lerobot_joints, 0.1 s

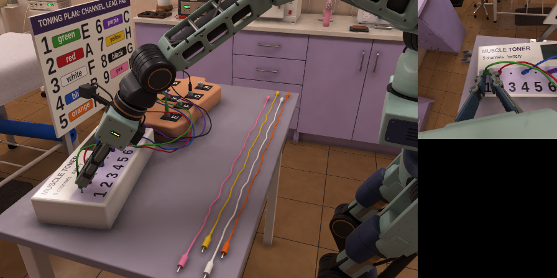R joints -46 62 -3 60 -19 26 29, 638 525 116, 51 25 -82, 49 -87 4, 11. Torso joints 386. Base. Camera 133 965 549, 38 -78 -49, -90 -44 -1
{"j1.pos": -45.7, "j2.pos": 62.0, "j3.pos": -2.8, "j4.pos": 59.7, "j5.pos": -18.5, "j6.pos": 26.3, "j7.pos": 29.4, "grip.pos": 8, "t1.pos": 386.3, "forward.pos": 0.0, "left.pos": 0.0, "turn_left.pos": 0.0}

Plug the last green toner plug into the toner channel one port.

{"j1.pos": -45.8, "j2.pos": 63.1, "j3.pos": -3.1, "j4.pos": 59.3, "j5.pos": -18.6, "j6.pos": 25.7, "j7.pos": 29.6, "grip.pos": 0, "t1.pos": 386.3, "forward.pos": -0.1, "left.pos": 0.1, "turn_left.pos": 0.0}
